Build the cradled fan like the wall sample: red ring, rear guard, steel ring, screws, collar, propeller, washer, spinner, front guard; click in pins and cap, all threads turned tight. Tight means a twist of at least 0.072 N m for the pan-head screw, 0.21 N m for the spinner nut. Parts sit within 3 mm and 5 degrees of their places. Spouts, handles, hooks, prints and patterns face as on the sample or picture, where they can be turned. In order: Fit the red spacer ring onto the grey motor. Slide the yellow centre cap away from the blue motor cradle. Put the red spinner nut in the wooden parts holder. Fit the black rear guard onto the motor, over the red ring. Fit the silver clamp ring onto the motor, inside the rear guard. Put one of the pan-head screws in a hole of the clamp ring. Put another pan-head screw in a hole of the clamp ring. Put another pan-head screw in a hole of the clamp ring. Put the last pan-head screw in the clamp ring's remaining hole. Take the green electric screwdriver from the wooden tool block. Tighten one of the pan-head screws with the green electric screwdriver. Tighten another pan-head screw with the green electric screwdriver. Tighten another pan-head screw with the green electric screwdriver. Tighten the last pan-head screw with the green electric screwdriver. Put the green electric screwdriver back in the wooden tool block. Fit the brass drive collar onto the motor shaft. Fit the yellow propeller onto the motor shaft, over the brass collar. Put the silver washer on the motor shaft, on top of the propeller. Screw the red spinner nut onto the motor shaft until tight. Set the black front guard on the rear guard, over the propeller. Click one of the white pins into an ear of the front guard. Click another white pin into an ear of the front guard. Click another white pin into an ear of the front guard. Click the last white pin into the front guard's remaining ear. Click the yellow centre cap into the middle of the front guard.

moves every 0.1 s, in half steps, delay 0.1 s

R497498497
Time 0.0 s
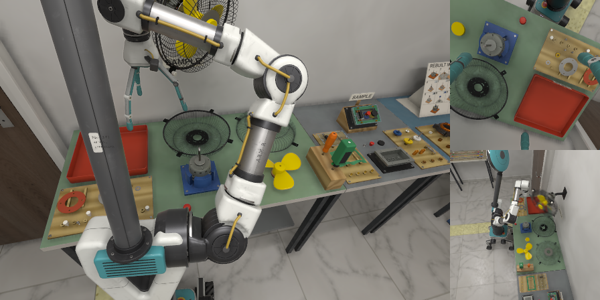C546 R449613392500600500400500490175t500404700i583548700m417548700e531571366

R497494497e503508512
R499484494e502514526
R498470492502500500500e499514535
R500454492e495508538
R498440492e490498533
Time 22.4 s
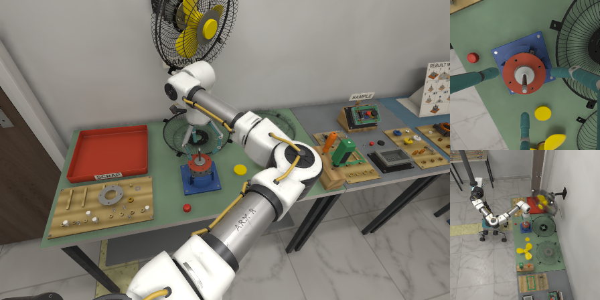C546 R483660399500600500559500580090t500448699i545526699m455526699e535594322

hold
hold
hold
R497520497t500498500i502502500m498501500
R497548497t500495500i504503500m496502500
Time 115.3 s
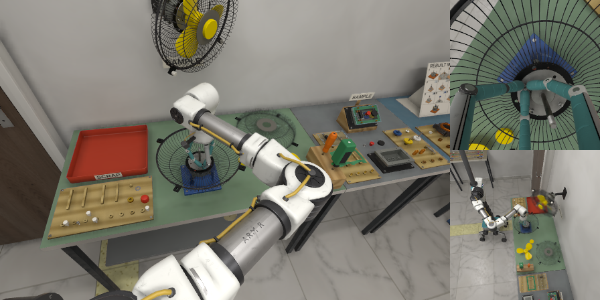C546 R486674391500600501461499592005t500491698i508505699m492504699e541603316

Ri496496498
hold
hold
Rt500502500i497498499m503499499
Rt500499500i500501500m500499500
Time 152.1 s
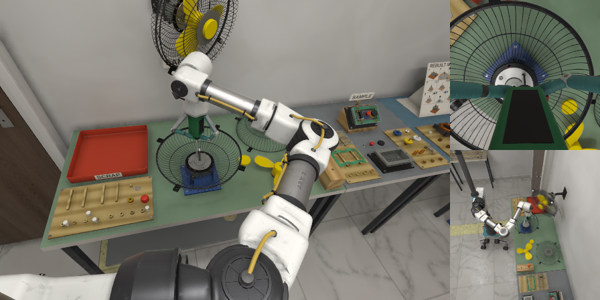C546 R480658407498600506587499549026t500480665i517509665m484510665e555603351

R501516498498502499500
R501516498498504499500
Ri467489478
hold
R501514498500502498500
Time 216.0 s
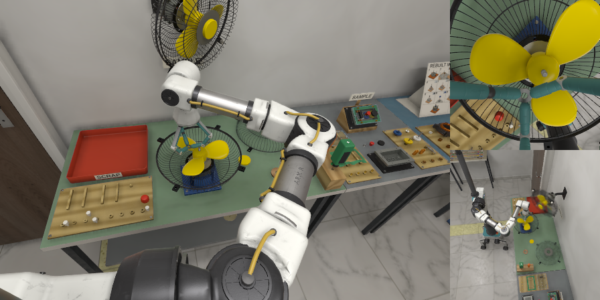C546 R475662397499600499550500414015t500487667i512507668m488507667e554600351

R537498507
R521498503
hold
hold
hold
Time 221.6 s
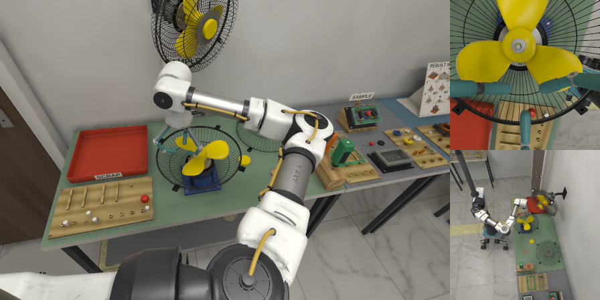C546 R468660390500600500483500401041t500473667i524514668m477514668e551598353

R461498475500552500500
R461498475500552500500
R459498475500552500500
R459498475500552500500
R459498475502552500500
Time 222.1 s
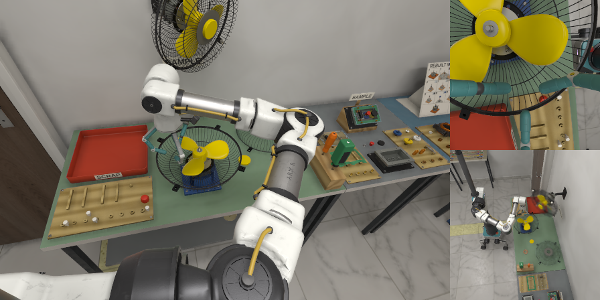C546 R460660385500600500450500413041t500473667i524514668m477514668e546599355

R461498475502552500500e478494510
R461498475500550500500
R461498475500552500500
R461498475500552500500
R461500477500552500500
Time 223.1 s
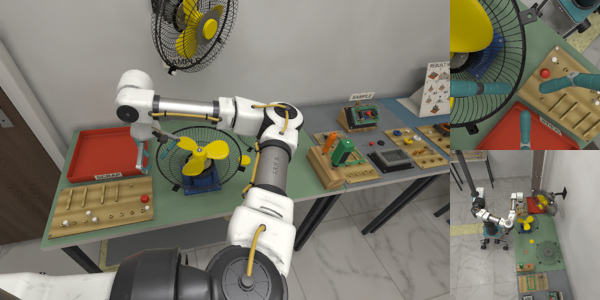C546 R446661377500600500405500467041t500473667i524514668m477514668e535598359

R470512481500552502500
R473512482500550500500
R473514482500550500500
R473518484500550500500
R468532479500544500500e478514503
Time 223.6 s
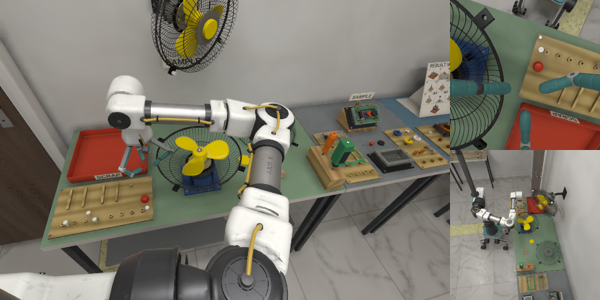C546 R440663374500600500400500502041t500473667i524514668m477514668e530600361

R463552476500536500500
R461584477
R468612479500512500500
R478622485
R489618490
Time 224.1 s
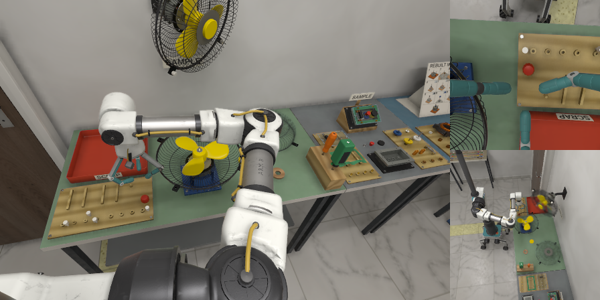C546 R434673370500600500403500524042t500473667i524514668m477514668e525606361

R494598493
R497578497
R498548499
R500526498
hold
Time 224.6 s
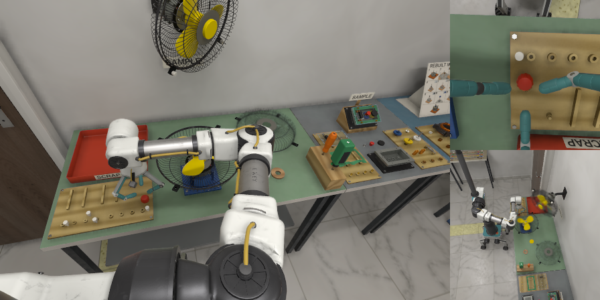C546 R432695369500600499403500525042t500473667i524514668m477514668e523617360

hold
hold
hold
R499516496
R499534496e500512498
R500550498
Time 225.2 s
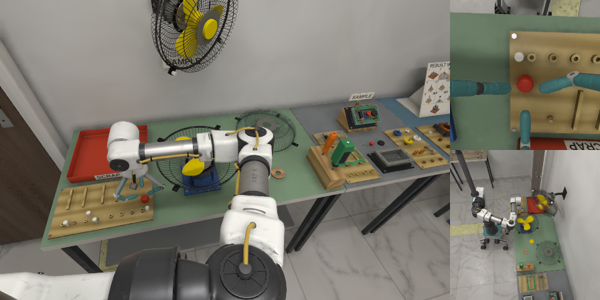C546 R432696369500600500403500525042t500473667i524514668m477514668e524618359

R498554499
R498548499
R500540498
R500524498
hold
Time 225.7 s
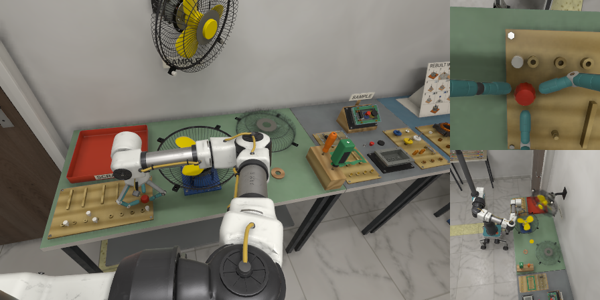C546 R432706369500600500403500525042t500473667i524514668m477514668e523622359

R498504499
hold
hold
R500498498
Rt500503500i497498499m503498499
Rt500508500i493495499m504497499
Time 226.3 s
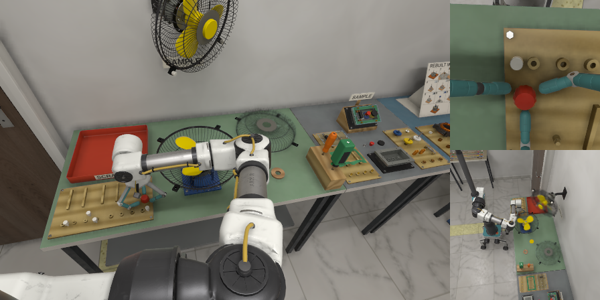C546 R432708369500600500403500525042t500473667i524514668m477514668e523623358

Rt500505500i496497500m504497500
Rt500505500i496498500m504497500
Rt500504500i496498500m504498500
Rt500504498i495497498m505497498
Rt500513491i484490490m517490490
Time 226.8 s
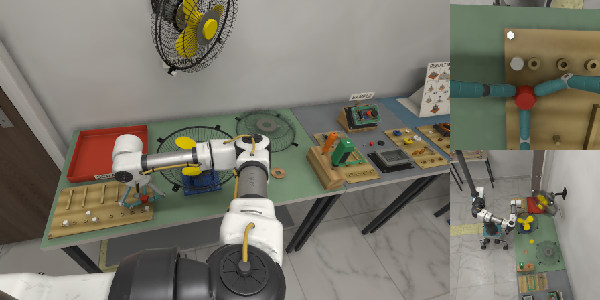C546 R433708369500600500403500525027t500481668i517510668m482510668e523623358

Rt500522484i475485481m526485481
R498496499t500519487i476486483m524486483
R498482499t500515492i477486485m523487485
R498462499t500513494
R498436499i478485485
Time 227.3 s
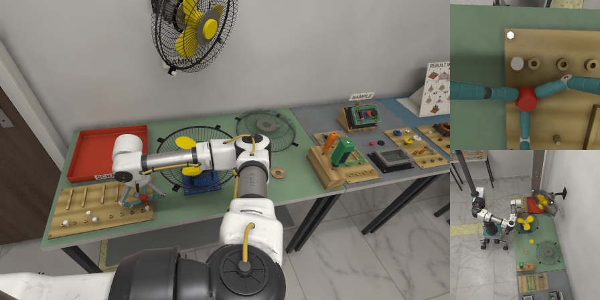C546 R433708369500600500403500525023t500485663i516511667m483510667e523623358

R500412498m523488485
R500388498
R500370498e505428513
R502358500t500513494i479486485m523489485
R509356504
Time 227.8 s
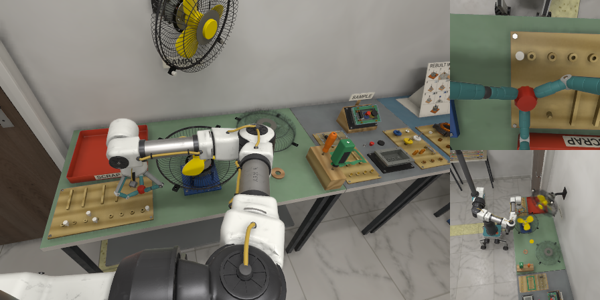C546 R433690369500600500403500525023t500484664i515510667m483509667e524615360

R524370513500492500500
R538390519500484498500t500513494i480486485
R546420526500472498500t500512495m523490486
R546444526500460498500
R548464527500454500500
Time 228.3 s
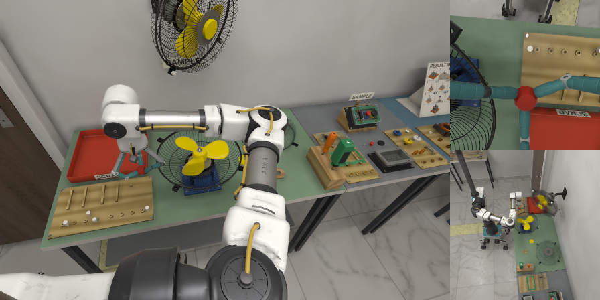C546 R438666372500600500402500518023t500484665i516510667m483509667e529601361

R549474529500450500500
R555484531500448500500t500512494i480487486m521491486
R560490532500448498500
R563494536500448498500
R565496537500448500500e555496480
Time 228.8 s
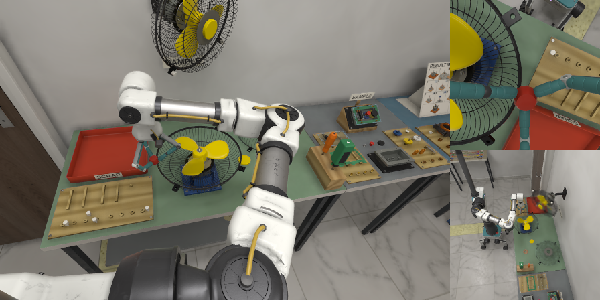C546 R448662378500600500401500485024t500483665i516510667m483509666e537599359

R566498539502448500500
R568498539502448500500
R568498539502450500500
R568498539500450500500
R568498539500448500500
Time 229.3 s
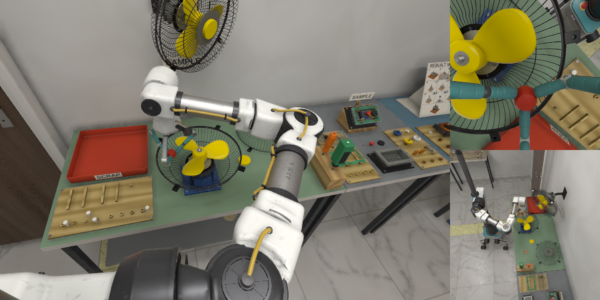C546 R462661386500600500412500452024t500483665i516510667m483509666e548598355

R568498539500448498500
R568498539501448498500
R565496537501448498500t500512495i480487485m522492486
R562496534502452500500
R553496530500458500500
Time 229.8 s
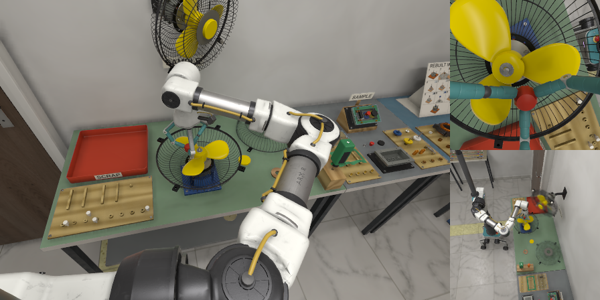C546 R475661394500600500435500424024t500483665i516510667m483509666e555599351

R536498520500470500500
R519498510
hold
hold
Rt500511496i480489486m521492487
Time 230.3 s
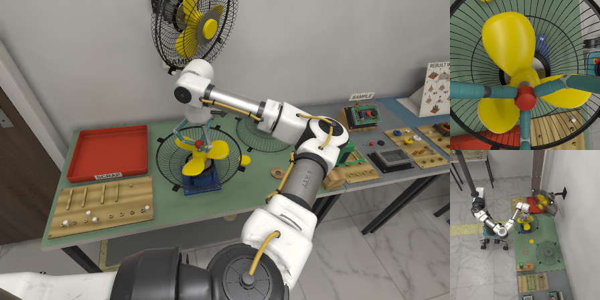C546 R483661399500600500451500413024t500483665i516509666m484510666e559599348

hold
R498498499500498500500t500511495
R498500499500486500500
R498502499500474500500t500511495i481489487m520492488e505498497
R498502499500462500500t500510495m520493488
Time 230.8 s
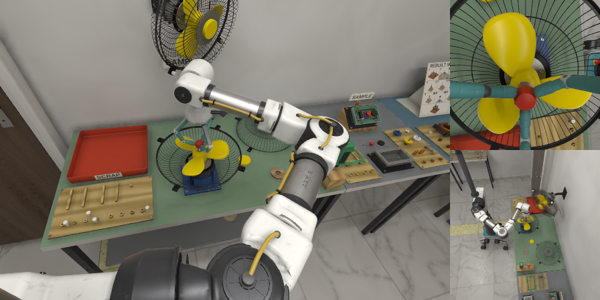C546 R483661399500600500452500412024t500483666i516509666m483510666e559599348

R498502499500458500500
R499502496500454500500
R497504497500456500500
R500506498500462500500
R498508499500470500500
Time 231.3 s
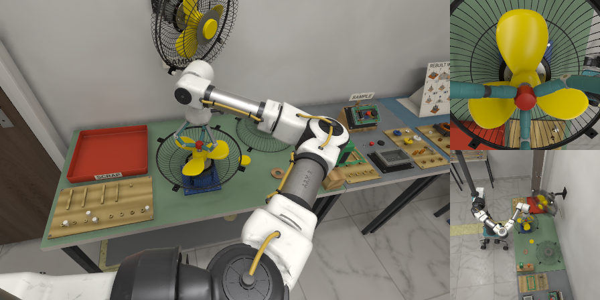C546 R483662399500600500475500403024t500483666i516509667m484510666e559599348

R498510499500480500500
R498512499
R499512496
R499512496
R499508496
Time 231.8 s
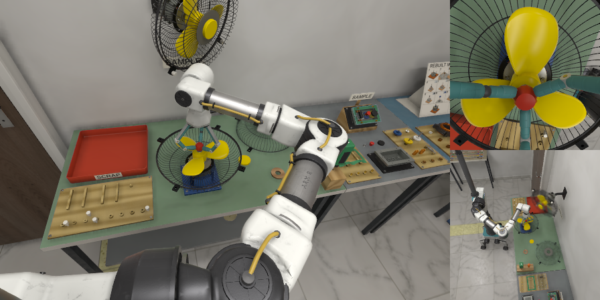C546 R483665399500600499492499400024t500483666i516509667m484510666e559600348

R498504499
hold
hold
R500498498502544500500t500511495i480490487m520492488
R500498498502588500500e505500497
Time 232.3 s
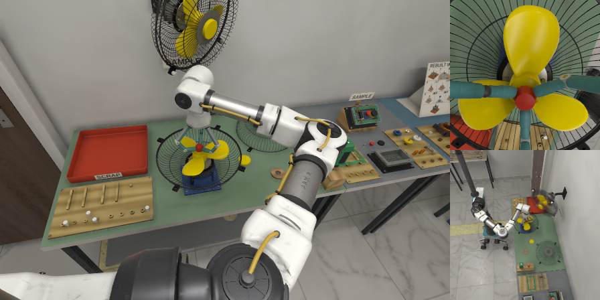C546 R483666399500600499492499400024t500482666i516509666m483510666e559601348

R500498498502624500500
R500498498500638500500
R498498499500642500500e500502500
R498498499500644500500
R498498499500644500500
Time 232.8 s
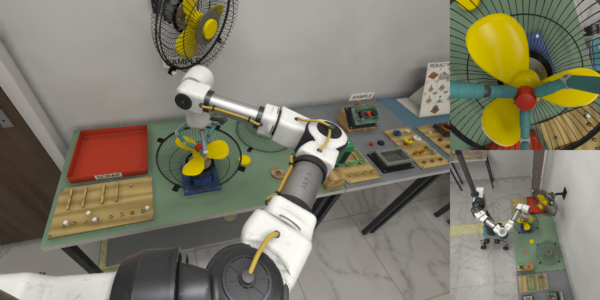C546 R483666399500600500428500431024t500482666i516509666m483510666e559601348

R498498499500646500500e500502500
R500498498500646500500
R500498498500646500500
R500498500500644500500
R500500500500644498500e500500500
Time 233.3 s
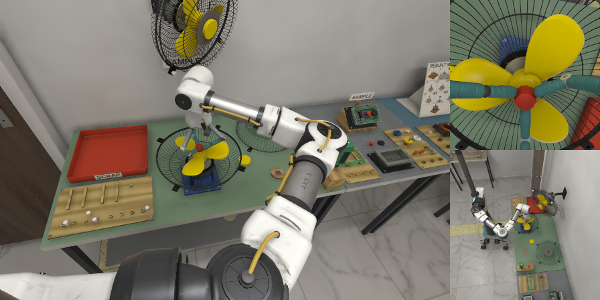C546 R483666399500600500401500513024t500482666i516509666m484510666e559602348

R500500500500646498500
R498498499500646498500
R500498498500646500500
R500498498500644500500e500500500
R500500498500644500500
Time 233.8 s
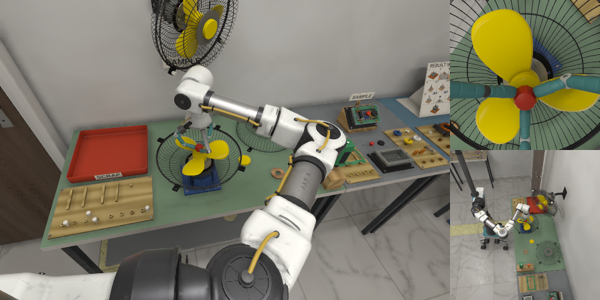C546 R483666399500600500465500594024t500482666i516509666m484510666e559602348

R500500498500644500500
R500500498500646500500
R500498498500646500500
R500498498500646500500e500502500
R500498498500646500500
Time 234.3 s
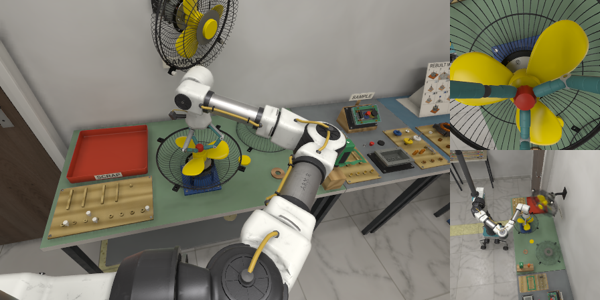C546 R483666399500600500558500581024t500482666i516509666m484510666e559603348

R500498498500644500500
R500498498500638500500
R500498498500602500500
hold
hold
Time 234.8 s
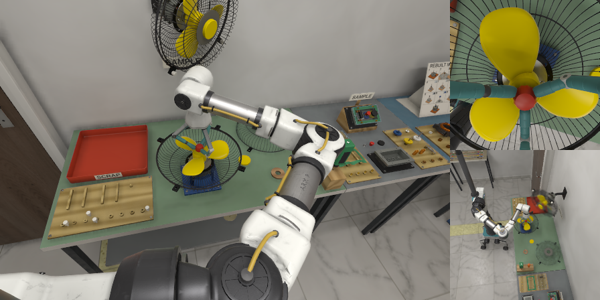C546 R483666399500600500600500502024t500482667i516509666m483510666e559604348

R500498498
Rt500512494i481491488
hold
Rt500509495i485493491m515494491
R500498498500496500500t500503499i494497498m506498498
R500498498500484500500t500499500i500500501m500500501
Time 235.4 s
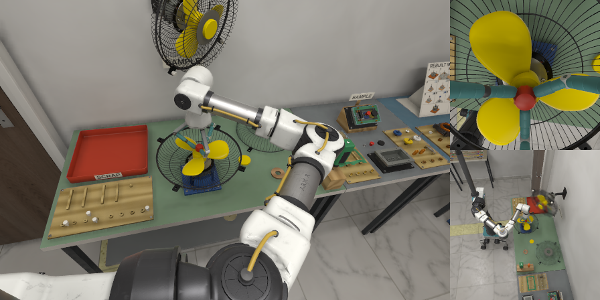C546 R483666399500600500600500491024t500482666i516509666m483510666e559604348

R500498498500446500500t500499500i501501500m499501500e502492500
R500500498500404500500t500499500i502501500m499502500
R500500498500370500500t500498500i502501500m499502500
R499498496498354500500i502501500m498501500
R499498496498350500500t500499499e505496497
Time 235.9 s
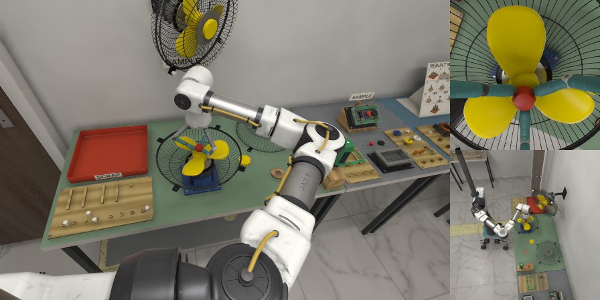C546 R483667399500600500595500531030t500478667i518510667m481511667e559603348

R497496497500348500500m499500499
R498496499500348500500
R497498497500346500500i501500500
R498498499500346500500t500499501m500500501
R498498499500346500500i501501501e502496500
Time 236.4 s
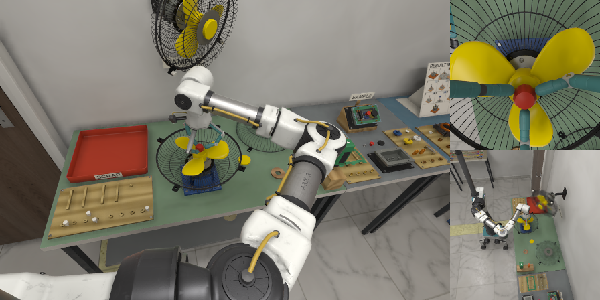C546 R483666399500600500523500597032t500478666i519511667m480511666e559603348

R498498499500346500500
R500496498500348500500
R497498497500348500500m500501500
R497496497500348500500e500496500
R497498497500346500500
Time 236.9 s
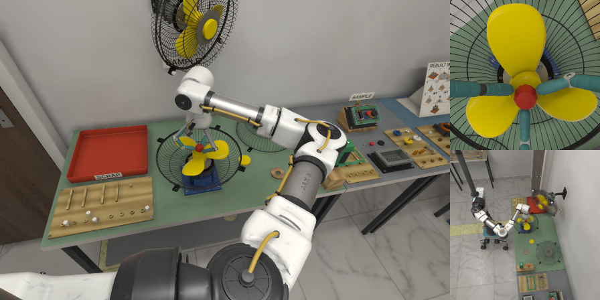C546 R483666399500600500427500569034t500477667i520512667m480512667e559602348

R498498499500346500500
R500498498500346500500
R500498498500346500500e502496500
R498498499500346500500
R498496499500348500500
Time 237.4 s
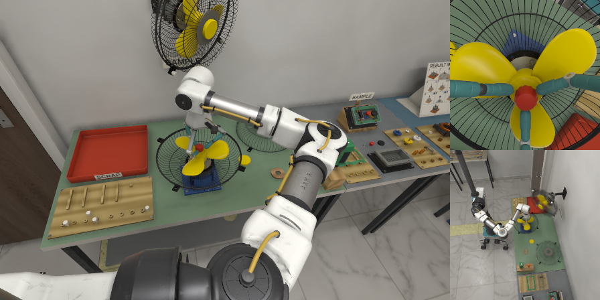C546 R483667399500600500404500472034t500477667i520512667m480512667e559602348

R497496497500348500500
R497496497502348500500e500496500
R497498497502346500500
R498498499502346500500
R500498498500346500500
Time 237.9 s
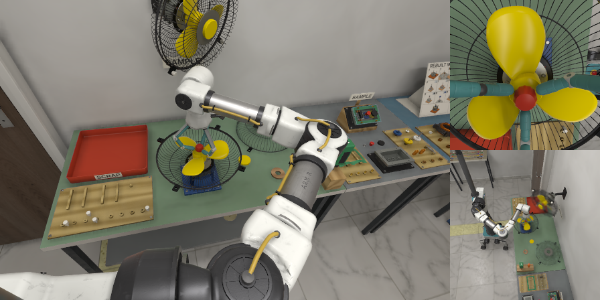C546 R483667399500600500466500406034t500477667i520512667m480512667e559601348

R500498498500346500500e500496500
R500498498500346500500
R497498497500354500500
R499498496500394500500
R499498496500438500500
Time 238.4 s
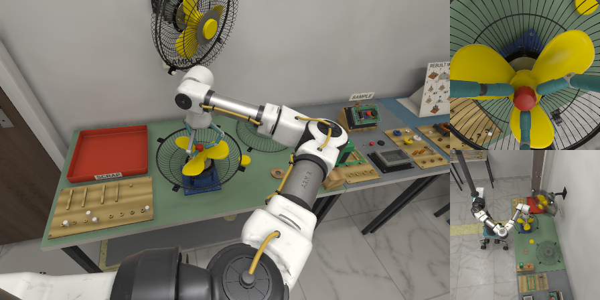C546 R483666399500600500571500430034t500477667i520512667m480512667e559601348

hold
hold
R498498499
hold
Rt500502500i498499500m502498500
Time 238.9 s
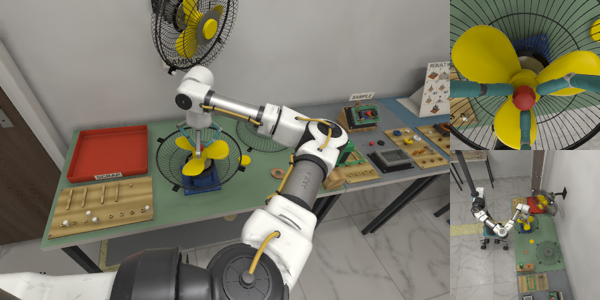C546 R483667399500600500588500452034t500477667i520512667m480512667e559601348

R498498499500504500500t500505500i496497500m504497500
R498496499500516500500i496497500
R498496499500554500500t500499500i499500500m501500500
R500498498500596500500t500507496i492496495m509495495e505498497
R500498498500628500500t500514491i484491490m516490490
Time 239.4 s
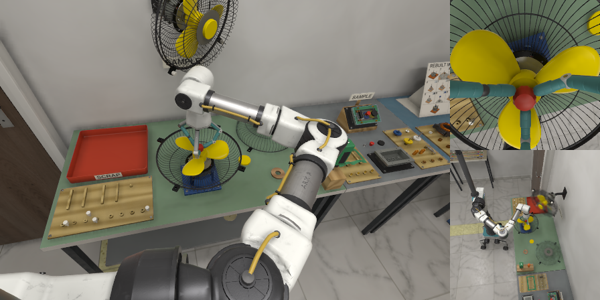C546 R483667399500600500579500439028t500479667i517510667m483511668e559601348

R500498498500644500500t500516490i482490488m519488488
R498496499500650498500t500514492i483490490m518488489
R498496499500652498500i484490490m518489489e500502500
R498496499502654500500t500515491i482488488m520488487
R498496499502654500500t500517490i480487487m522487486
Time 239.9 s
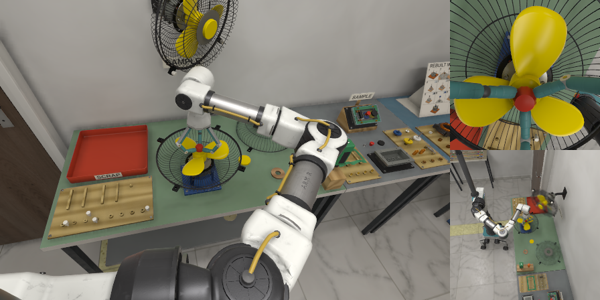C546 R483667399500600499505499400024t500482665i515510666m483510666e559601348

R498496499502654500500t500518489i478486485m524486484e505500497
R498496499500654500500
R498494499500654500500
R498496499500654500500t500517490
R498496500500654498500e500500500
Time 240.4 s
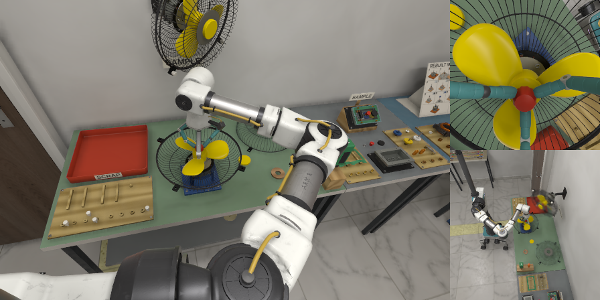C546 R483667398499600500411499455024t500482665i515510666m483510666e560602348

R498496500500654498500
R500496500500654498500
R500496500500654500500
R500496500500652500500i479486486m524487485e500500500
R500496498500652500500
